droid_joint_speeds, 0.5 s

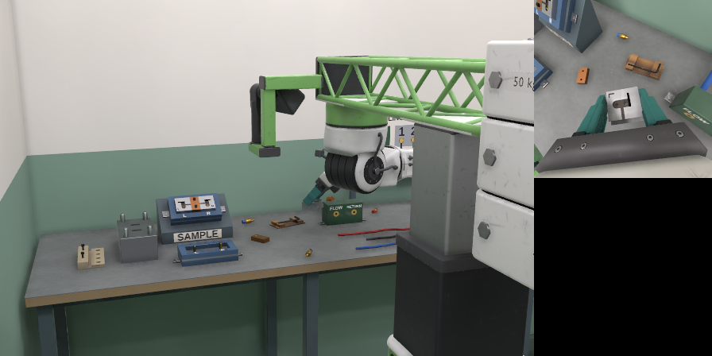R joints 69 85 -98 84 -67 48 -43, 908 -115 947, 44 48 -76, 73 -68 0, 56. Torso joints 378. Base. Camera -884 575 1455, 93 -28 -22, -29 -96 -1

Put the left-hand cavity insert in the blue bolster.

[-0.31, 0.06, -0.01, 0.27, -0.09, -0.04, 0.18, 0.58, 0.000, 0.000, 0.000, 0.000]
